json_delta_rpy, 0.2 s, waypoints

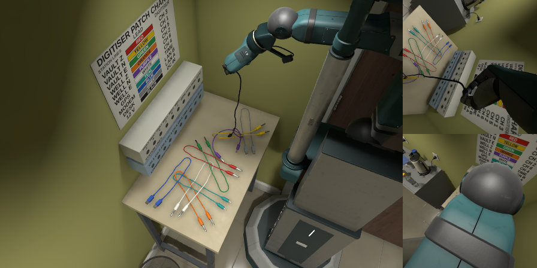R 6 457 1354, 48 41 -78, -82 52 -24, 2, tips 16 34 124, 17 58 125, 7 45 62. Base. Camera -654 192 2004, 49 29 -82, 46 -89 -4

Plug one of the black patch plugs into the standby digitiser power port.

{"arm": {"position": {"x": 0.2, "y": 0.5, "z": -0.3}, "rotation": {"roll": 0.2, "pitch": 0.1, "yaw": 0.1}, "grip": 0.00, "thumb": {"thumb_x": 1.9, "thumb_y": 13.6, "thumb_z": -4.7}, "index": {"index_x": 1.6, "index_y": -14.0, "index_z": -5.5}, "middle": {"middle_x": -0.1, "middle_y": 0.1, "middle_z": 0.9}}}
